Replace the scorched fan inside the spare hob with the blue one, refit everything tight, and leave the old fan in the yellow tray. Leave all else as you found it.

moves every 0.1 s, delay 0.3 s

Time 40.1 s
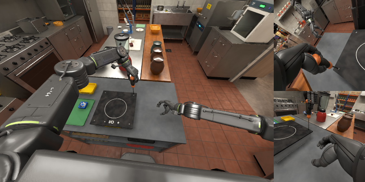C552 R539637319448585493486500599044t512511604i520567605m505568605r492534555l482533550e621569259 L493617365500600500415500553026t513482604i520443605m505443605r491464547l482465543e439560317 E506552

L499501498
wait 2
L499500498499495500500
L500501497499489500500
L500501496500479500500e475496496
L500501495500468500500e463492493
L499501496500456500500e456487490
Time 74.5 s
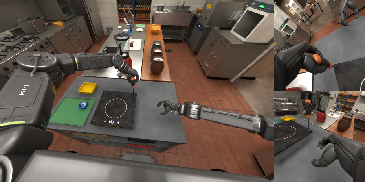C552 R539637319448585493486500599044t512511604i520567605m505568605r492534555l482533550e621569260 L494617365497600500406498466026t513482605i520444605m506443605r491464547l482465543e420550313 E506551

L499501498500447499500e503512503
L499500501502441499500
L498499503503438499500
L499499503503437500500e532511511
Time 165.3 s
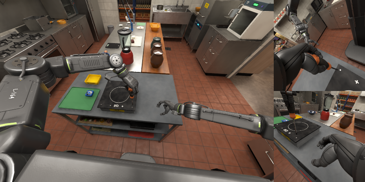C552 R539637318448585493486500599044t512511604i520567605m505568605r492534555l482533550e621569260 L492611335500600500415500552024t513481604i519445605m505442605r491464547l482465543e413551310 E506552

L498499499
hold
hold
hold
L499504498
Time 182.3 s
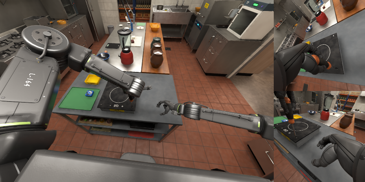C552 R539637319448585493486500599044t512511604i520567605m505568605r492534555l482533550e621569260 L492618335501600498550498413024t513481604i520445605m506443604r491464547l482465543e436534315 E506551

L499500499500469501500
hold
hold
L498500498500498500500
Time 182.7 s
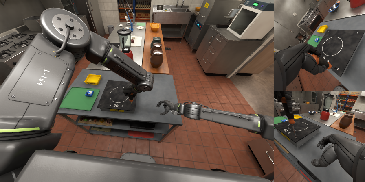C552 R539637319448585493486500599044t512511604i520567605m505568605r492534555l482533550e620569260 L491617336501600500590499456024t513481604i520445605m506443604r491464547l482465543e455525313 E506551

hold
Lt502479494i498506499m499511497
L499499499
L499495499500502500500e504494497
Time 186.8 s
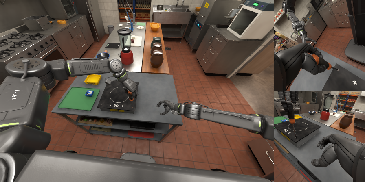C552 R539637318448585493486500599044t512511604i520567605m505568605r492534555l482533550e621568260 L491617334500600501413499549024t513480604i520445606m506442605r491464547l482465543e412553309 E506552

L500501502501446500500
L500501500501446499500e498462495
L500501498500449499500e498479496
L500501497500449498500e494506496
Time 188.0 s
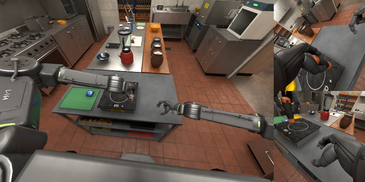C552 R539637319448585493486500599044t512511604i520567605m505568605r492534555l482533550e621569261 L491617335499600498458498409024t514481604i520445605m505443604r491464547l482465543e408550307 E506552

L498500500502437502500e588439510
L497500501502437502500e582451502
L496500501501436502500e574465496
L497500500501440502500e564475493
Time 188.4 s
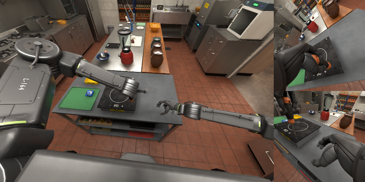C552 R539637319448585493486500599044t512511604i520567605m505568605r492534555l482533550e621569261 L492618335501600497525497403024t513481604i520445605m506443604r491464547l482465543e427541314 E506552

L497501499500447502500e555481491
L499500498500461501500e540488492
L499500498
hold
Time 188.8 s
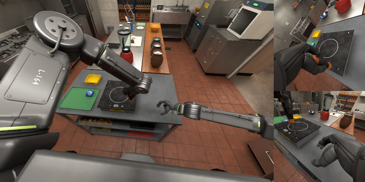C552 R539637319448585493486500599044t512511604i520567605m505568605r492534555l482533550e620569261 L491618335501600499580499440024t513481604i520445605m506443604r491464547l482465543e450527314 E506552

hold
L498501499
hold
hold
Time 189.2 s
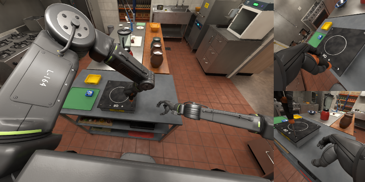C552 R538637319448585493486500599044t512511604i520567605m505568605r492534555l482533550e620569260 L491617335501600500593499463024t513481604i520445605m506443604r491464547l482465543e459523312 E506552

L499498499
L499494499500502501500
L498493499500511500500
L498494498500522500500
L498496497500538500500
L498498497500554500500t502480495e474489498
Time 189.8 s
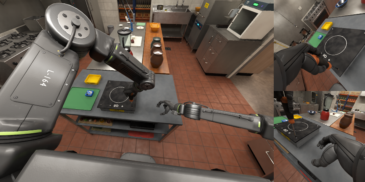C552 R539637319448585493486500599044t512511604i520567605m505568605r492534555l482533550e621569260 L491617335500600500593499463024t513481604i520445605m506442605r491464547l482465543e459523312 E506552

L498499497500565500500e455498501
L499499497499571500500e438507503
L499499497500573500500e421522502
L499499497500574499500e410535497
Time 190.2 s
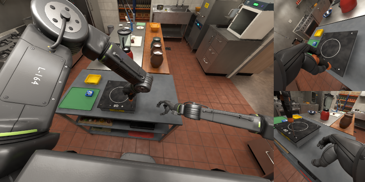C552 R539637318448585493486500599044t512511604i520567605m505568605r492534555l482533550e621569260 L491616335500600500574500433024t512481604i520445605m506442605r491464547l482465543e455519311 E506552

L498499497501574499500e407546490
L498498498501574499500e413546482
L497499499501573499500e430539479
L496499499501571498500e454520481
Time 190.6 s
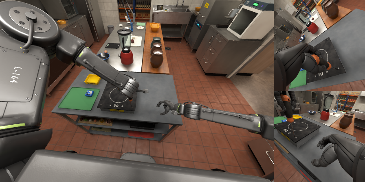C552 R539637319448585493486500599044t512511604i520567605m505568605r492534555l482533550e621569260 L491616335499600498504498400024t513481604i520445605m506442605r491464547l482465543e433524311 E506551

L498498500501565497500e483495489
L499497502502556497500e497492496
L501496504502547496500e494511499
L502497504501544497500e490537501
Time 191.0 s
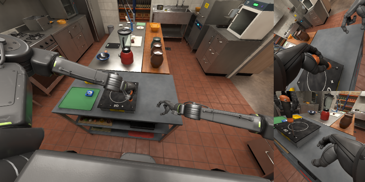C552 R539637319448585493486500599044t512511604i520567605m505568605r492534555l482533550e621568260 L491616333496600497430496428024t513481604i520445605m506442605r491464547l482465543e411536306 E506552

L500498501500552498500e493555504
L499498498500561498500
L499497497499559497500
L500498496499550497500e520523512
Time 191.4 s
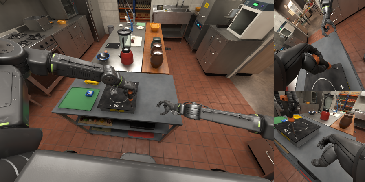C552 R539637319448585493486500599044t512511604i520567605m505568605r492534555l482533550e621569260 L491616334497600500402497478024t513481604i520445605m506442605r491464547l482465543e407538305 E506551

L501498497499532498500
L501498497500517499500
L500499498
hold
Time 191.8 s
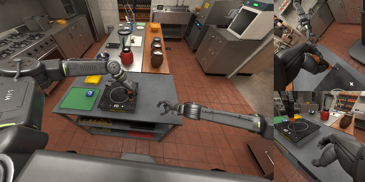C552 R539637318448585493486500599044t512511604i520567605m505568605r492534555l482533550e621569260 L491616334499600500408499539024t513481604i520445605m506442605r491464547l482465543e410552308 E506552

hold
hold
hold
hold
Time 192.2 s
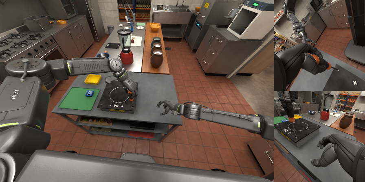C552 R539638318448585493486500599044t512511604i520567605m505568605r492534555l482533550e621569260 L491616334500600500414500552024t513481604i520445605m506442605r491464547l482465543e412553309 E506552

L499499500
L497499501
L497500501
L498502500
L499503499
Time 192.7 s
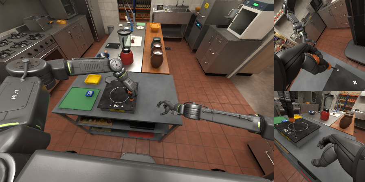C552 R539638318448585493486500599044t512511604i520567605m505568605r492534555l482533550e621569260 L491616334500600500414500552024t513481604i520445605m506442605r491464547l482465543e412553309 E506551

L500504499
L500503499500496499500
L500503499500490499500
L500502499500479500500
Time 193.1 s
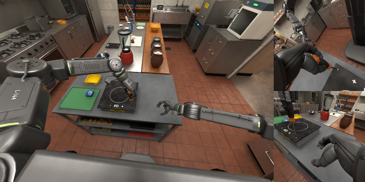C552 R539638318448585493486500599044t512511604i520567605m505568605r492534555l482533550e621569260 L490617335500600500414500552024t513481604i520445605m506442605r491464547l482465543e413553309 E506552

L501501499500468500500e485489493
L502501500501455500500
L503501501501447500500
L503501500500446499500
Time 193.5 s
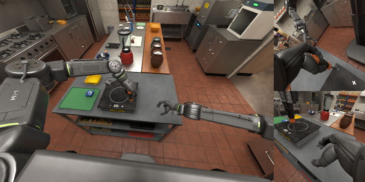C552 R539638319448585493486500599044t512511604i520567605m505568605r492534555l482533550e621569260 L490618335500600500410500543024t513481604i520445605m506442605r491464547l482465543e411554308 E506551

L502501498500449499500e498473496
L501501497500449498500m499511497e495494496
L501501497500446499500
L501501500501441499500
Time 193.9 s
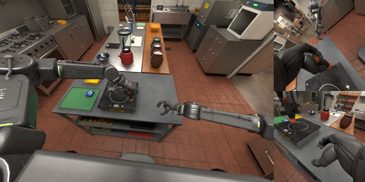C552 R539638319448585493486500599044t512511604i520567605m505568605r492534555l482533550e621569261 L491618336498600501400498492024t513481604i520445605m506442605r491464547l482465543e407546306 E506551

L500500502502438498500
L500500502503437499500e521523515
L500500501503436499500e535510520
L501500500502437500500e551490525
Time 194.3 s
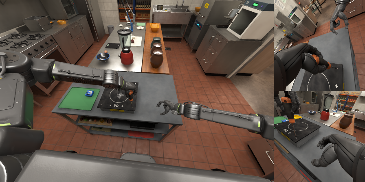C552 R539637319448585493486500599044t512511604i520567605m505568605r492534555l482533550e621569261 L491617335497600498421497439024t513481604i520445605m505442605r491464547l482465543e405545305 E506552

L501501499501437500500e565466525
L500501500501437501500e580447521
L498501500502437502500e586440512
L497500501502436503500e585448504
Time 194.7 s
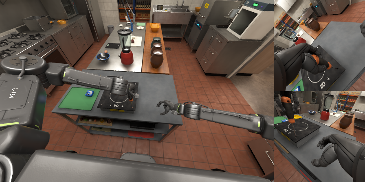C552 R539637319448585493486500599044t512511604i520567605m505568605r492534555l482533550e621569261 L492617335500600498478498402024t513481604i520445605m505442605r491464547l482465543e414550310 E506552

L496500501501436502500e577461497
L497500500501439502500e565474494
L498500499501445501500e553484493
L499500499500456501500e539492494
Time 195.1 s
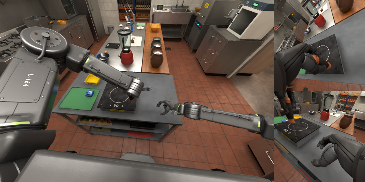C552 R539637319448585493486500599044t512511604i520567605m505568605r492534555l482533550e621569261 L492617335501600499545498411024t513481604i520445605m505442605r491464547l482465543e438533315 E506552

L499500499500473501500
hold
L499501498500495500500
L499501498500498500500
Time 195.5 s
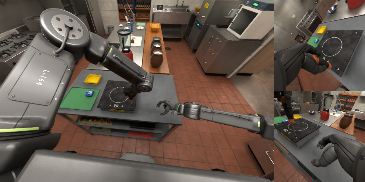C552 R539637319448585493486500599044t512511604i520567605m505568605r492534555l482533550e620569261 L491617335500600500588500453024t514481604i520445605m505442605r491464547l482465543e455525313 E506551

hold
hold
L499497498499502500500e503496498
L499493498499505500500e503491496
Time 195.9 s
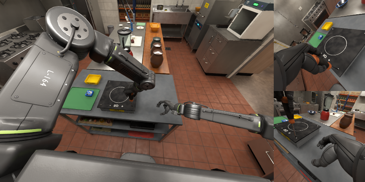C552 R539637319448585493486500599044t512511604i520567605m505568605r492534555l482533550e621568260 L492617335500600500593500464024t514481604i520445605m505442605r491464547l482465543e458525312 E506551

L498493498500514500500e500487495
L498494498500526500500e495486495
L498497498500543500500e488484495
L498498498500558500500t499481494e468492499
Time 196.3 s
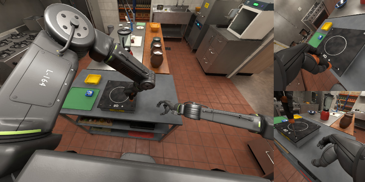C552 R539637318448585493486500599044t512511604i520567605m505568605r492534555l482533550e621568260 L492616335500600500592500461024t514481604i520445606m505442605r491464547l482465543e459523312 E506552

L498499498499568500500e446505504
L498499498500572500500e433511503
L498499498500573499500e421521500
L498499497501574499500e412532494
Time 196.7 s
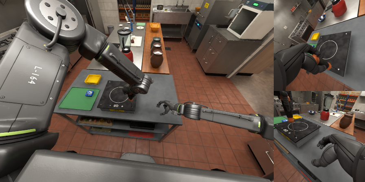C552 R539637319448585493486500599044t512511604i520567605m505568605r492534555l482533550e620569260 L491616335500600499564500423024t513480604i520445606m505442605r491464547l482465543e455519311 E506551

L499499497501574499500e409543488
L498498498501574499500e418544482
L496499499501572499500e436534480
L496499499501570498500e466510485
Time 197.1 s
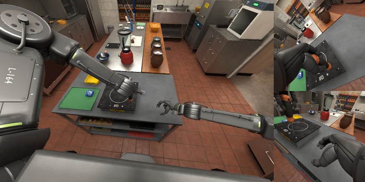C552 R539637319448585493486500599044t512511604i520567605m505568605r492534555l482533550e621568260 L492616335499600498488498401024t512480604i520445606m505442605r491464547l482465543e432524311 E506551

L498499500501561497500e493487492
L500496503502550496500e501487497
L502496505502541497500t502481495e494512500
L502496504502538497500e485539500
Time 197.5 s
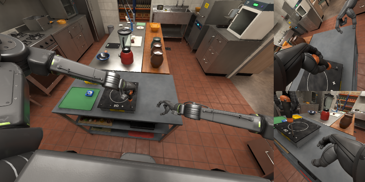C552 R539637319448585493486500599044t512511604i520567605m505568605r492534555l482533550e622568260 L491616333496600498420496440024t512480604i520445606m505442606r491464547l482465543e411534306 E506552

L499498500501546499500e488556503
L497499498500557498500
L497498497499559498500
L499498497499552497500
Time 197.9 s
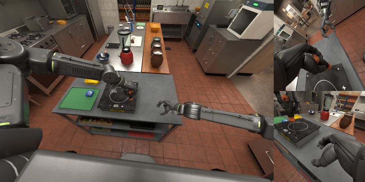C552 R539637319448585493486500599044t512511604i520567605m505568605r492534555l482533550e621568260 L491616335498600500401498483024t513480604i520445606m505442606r491464547l482465543e409535305 E506551

L501498497499536498500
hold
hold
hold
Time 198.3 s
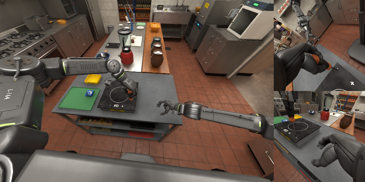C552 R539637318448585493486500599044t512511604i520567605m505568605r492534555l482533550e621568260 L491615334499600500409499542024t513480604i520445606m505442606r491464547l482465543e410550308 E506552

L499499499
hold
hold
hold
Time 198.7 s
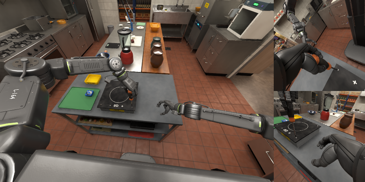C552 R539637318448585493486500599044t512511604i520567605m505568605r492534555l482533550e621568260 L491615334500600500414500552024t513480604i520445606m505442606r491464547l482465543e412552309 E506552

hold
L500500498
L500502498e502498501
L500504498
L500504499500496499500
L500504499500490499500
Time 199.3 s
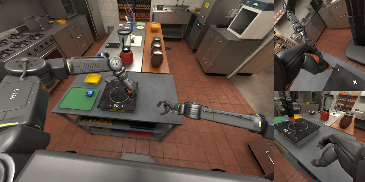C552 R539637318448585493486500599044t512511604i520567605m505568605r492534555l482533550e621568260 L491615334500600500414500552024t513480604i520445606m505442606r491464547l482465543e413552309 E506551

L500503500500479500500
L500501500500468500500
L501501501501456500500e484480490
L501501502501448500500i499508497m499512495
